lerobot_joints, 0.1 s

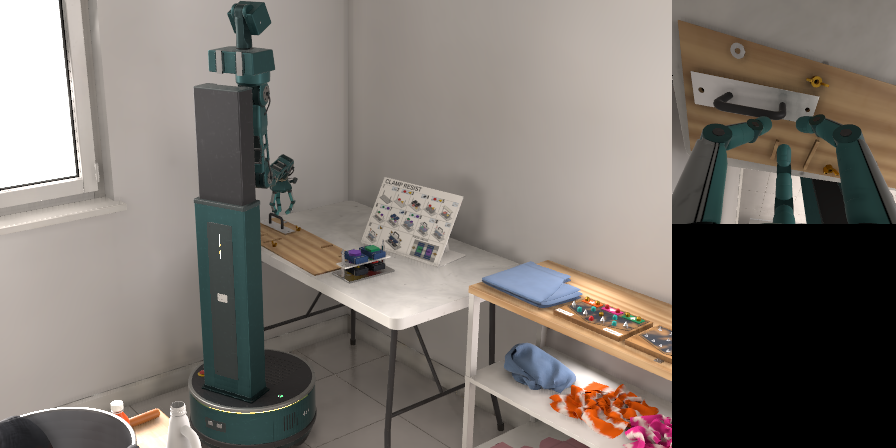R joints -11 0 95 26 -65 137, 417 109 103, -1 0 -100, -66 -76 1, 34, tips 0 -25 152, 22 13 153, -22 13 152. Torso joints 793. Base. Camera -2678 -1930 1288, 82 47 -32, 49 -87 0
{"j1.pos": -10.8, "j2.pos": -0.1, "j3.pos": 95.2, "j4.pos": 26.1, "j5.pos": -64.7, "j6.pos": 137.0, "grip.pos": 23, "thumb_x.pos": 0.0, "thumb_y.pos": -25.5, "thumb_z.pos": 152.4, "index_x.pos": 21.9, "index_y.pos": 12.6, "index_z.pos": 152.6, "middle_x.pos": -21.9, "middle_y.pos": 12.7, "middle_z.pos": 152.0, "t1.pos": 792.6, "forward.pos": 0.0, "left.pos": 0.0, "turn_left.pos": 0.0}

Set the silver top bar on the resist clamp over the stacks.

{"j1.pos": -16.9, "j2.pos": 2.8, "j3.pos": 91.5, "j4.pos": 18.5, "j5.pos": -58.3, "j6.pos": 150.7, "grip.pos": 23, "thumb_x.pos": 0.0, "thumb_y.pos": -24.9, "thumb_z.pos": 151.9, "index_x.pos": 22.3, "index_y.pos": 13.0, "index_z.pos": 152.0, "middle_x.pos": -22.1, "middle_y.pos": 12.9, "middle_z.pos": 152.1, "t1.pos": 792.6, "forward.pos": 0.0, "left.pos": 0.0, "turn_left.pos": 0.0}
